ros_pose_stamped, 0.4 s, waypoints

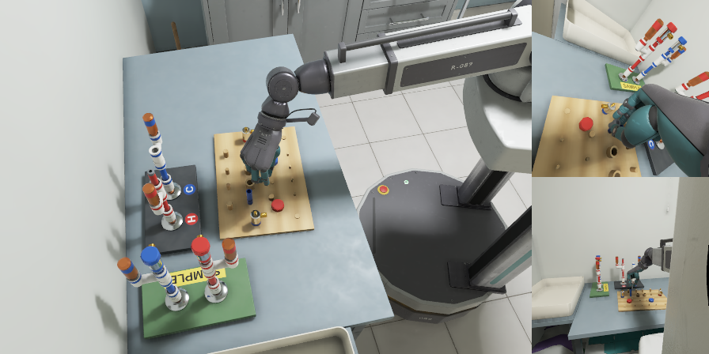R 623 272 941, -1 -1 -100, 35 94 -1, 7, tips 16 38 122, 23 62 123, 7 60 123, -8 30 68, -17 31 61. Base. Camera 535 835 1803, 9 -54 -84, -99 -13 -2
pose: {position: {x: 0.6233, y: 0.2717, z: 0.9414}, orientation: {x: -0.178, y: -0.984, z: 0.004, w: 0.004}}
gripper: {position: 0.0074}
thumb: {thumb_x: 0.0157, thumb_y: 0.0382, thumb_z: 0.1218}
index: {index_x: 0.0233, index_y: 0.0615, index_z: 0.1226}
middle: {middle_x: 0.0065, middle_y: 0.0597, middle_z: 0.1232}
ring: {ring_x: -0.0080, ring_y: 0.0297, ring_z: 0.0683}
little: {little_x: -0.0172, little_y: 0.0308, little_z: 0.0609}
base: {forward: 0.0000, left: 0.0000, turn_left: 0.000}

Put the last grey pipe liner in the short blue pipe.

pose: {position: {x: 0.6651, y: 0.2855, z: 0.9390}, orientation: {x: -0.178, y: -0.984, z: 0.000, w: 0.002}}
gripper: {position: 0.0000}
thumb: {thumb_x: 0.0147, thumb_y: 0.0441, thumb_z: 0.1198}
index: {index_x: 0.0228, index_y: 0.0606, index_z: 0.1220}
middle: {middle_x: 0.0060, middle_y: 0.0550, middle_z: 0.1209}
ring: {ring_x: -0.0081, ring_y: 0.0295, ring_z: 0.0660}
little: {little_x: -0.0160, little_y: 0.0309, little_z: 0.0607}
